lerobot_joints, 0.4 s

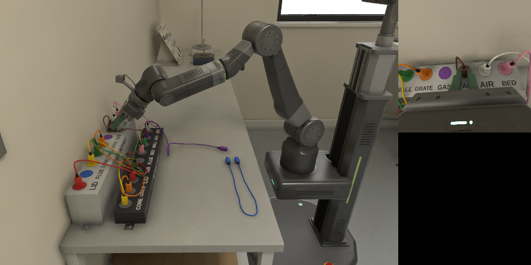R joints -20 39 66 -24 34 35, 778 139 119, 70 0 -71, 0 -100 0, 13. Torso joints 253. Base. Camera 494 1053 567, -1 -89 -46, -100 1 0
{"j1.pos": -19.7, "j2.pos": 39.2, "j3.pos": 66.2, "j4.pos": -24.4, "j5.pos": 34.3, "j6.pos": 34.8, "grip.pos": 12, "t1.pos": 252.7, "forward.pos": 0.0, "left.pos": 0.0, "turn_left.pos": 0.0}

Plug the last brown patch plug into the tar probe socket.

{"j1.pos": -19.7, "j2.pos": 39.1, "j3.pos": 66.6, "j4.pos": -25.6, "j5.pos": 33.9, "j6.pos": 36.2, "grip.pos": 25, "t1.pos": 253.2, "forward.pos": 0.0, "left.pos": 0.0, "turn_left.pos": 0.0}
